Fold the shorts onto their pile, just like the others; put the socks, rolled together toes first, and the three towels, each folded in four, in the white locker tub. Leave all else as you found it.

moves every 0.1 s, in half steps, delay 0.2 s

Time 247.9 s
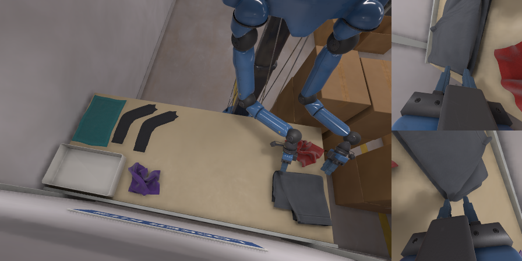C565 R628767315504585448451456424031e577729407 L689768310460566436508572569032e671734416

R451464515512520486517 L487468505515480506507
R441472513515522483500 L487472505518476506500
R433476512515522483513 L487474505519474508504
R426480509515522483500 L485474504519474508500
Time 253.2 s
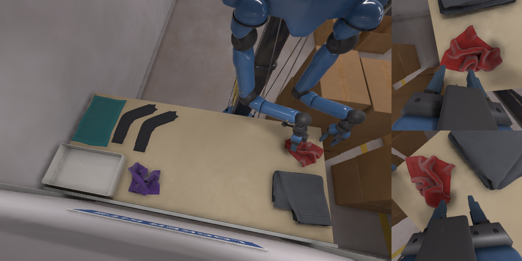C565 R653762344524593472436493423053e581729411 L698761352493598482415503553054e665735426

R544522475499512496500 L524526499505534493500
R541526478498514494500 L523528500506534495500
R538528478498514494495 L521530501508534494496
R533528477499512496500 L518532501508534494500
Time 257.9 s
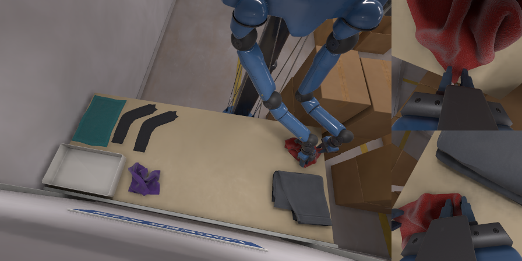C565 R675795327523590464415501448020e605710394 L709796352500600500489500599021e668735421

R496506498501502502491 L500506500500500500490
R496506498501502502491 L500506500502500499490
R497508500498500501494 L498506501503500500494
R497508500498500501494 L498504501501500502494
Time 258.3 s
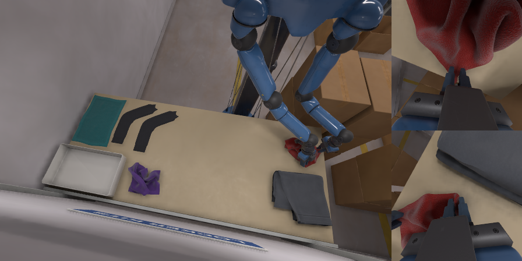C565 R676795327523590464414501448012e605709394 L709796352500600499489501599012e668735421

R496508501501500502494
L500506500
R494508499501500502495
R494508499500500503495
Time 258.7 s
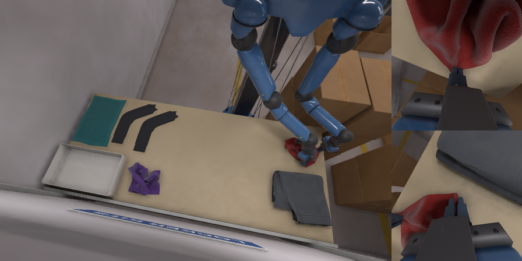C565 R676795327523590464414501448009e605710394 L709795352500600500489500599002e668735421

hold
R497508500
hold
R497508500500500500490
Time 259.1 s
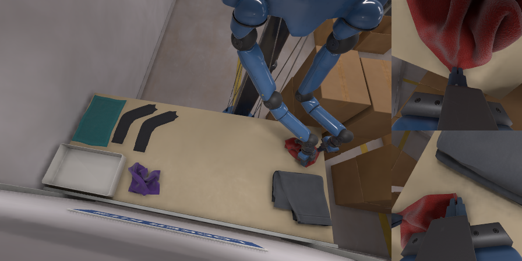C565 R675795327522590463414500448004e605710394 L709795352500600500489500599002e668735420

hold
R496506501501500502500
hold
R497508500
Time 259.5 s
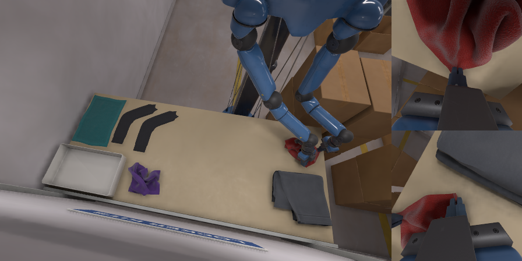C565 R675795327523590463414501448004e605710394 L709795352500600500489500599002e668735420

hold
L500504500
hold
L500506500
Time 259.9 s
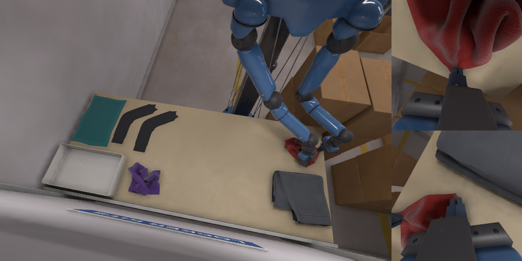C565 R675795327522590464414500448004e605709394 L709796352500600500489500599002e668735420

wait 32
L500506500500500500497
hold
hold
hold
hold
hold
hold
R490488503500502500500 L498488501499502498500
R482470506500506500500 L496468501495506497500
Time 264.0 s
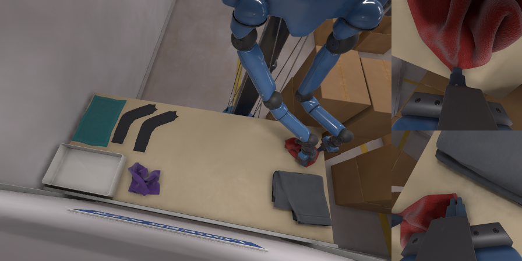C565 R675795327522590464414500448004e605709394 L709795352500600499489501599000e668735421

R478458507500508500500 L493456501492508493500
R475454510498508501500 L487452503492506493500
R471458512498508501500 L484454502491508495500
R470460511500508500500 L483454501491510495500
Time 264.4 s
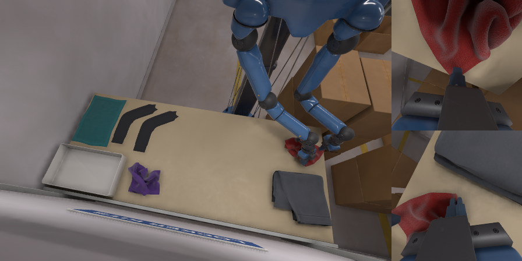C565 R672789328521591463413501451004e600716398 L708790352503600496493504600000e666735423

R465460507500510500500 L477456500492512496500
R461460505499512498500 L472456497492512496500
R455460507497512500500 L464456493490512497500
R451460508498512501500 L457454493489512496500
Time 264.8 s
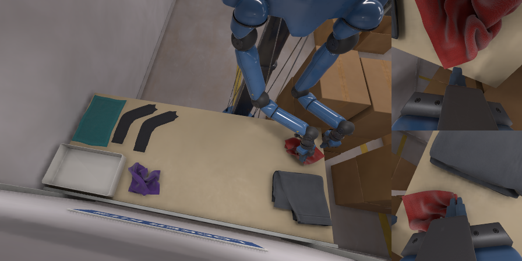C565 R665779330519590461410500457004e593722403 L704779352506599489501511599000e663735428

R447460506498512501500 L452456494491514495500
R445460508499514498500 L450456491491514495500
R442460507499514498500 L449458489489514496500
R441462508497512500500 L449460489489514496500
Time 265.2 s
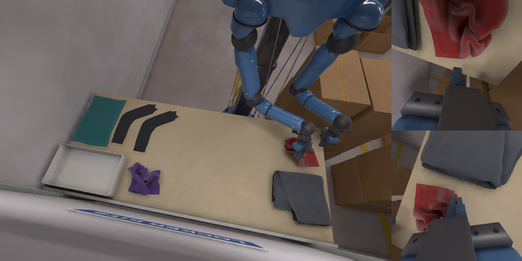C565 R655770332515590458406500465004e585726408 L694769351509598480511519598000e661735433

R438464508496512501500 L444462490490512497500
R438466508494514499500 L443466492490512500500
R436466509494514499500 L440466491490512500500
R433466509492512499500 L436466489490512497500
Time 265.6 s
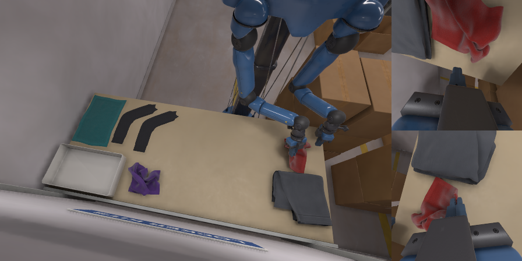C565 R641762334512589455403500474004e578730413 L682760348510595472521526594000e661735437

R431468509492512499500 L433468489490514497500
R428470508492514499500 L430470489490514500500
R426470509492514499500 L432470487490512500500
R426468509492514499500 L430468486489512499500
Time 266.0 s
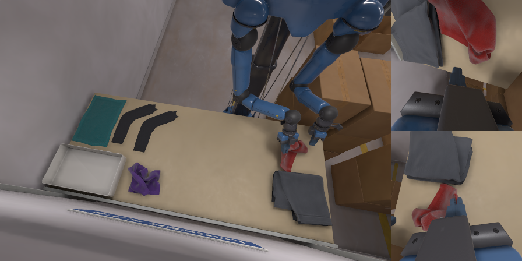C565 R626754336509586449401501484004e570733419 L668752346508593464531532589000e663735438

R427468507492514499500 L432466485490514497500
R427468504492514499500 L432466485492514499500
R430466501492512499500 L432466482490510500500
R432464500490510500500 L436464479487508500500
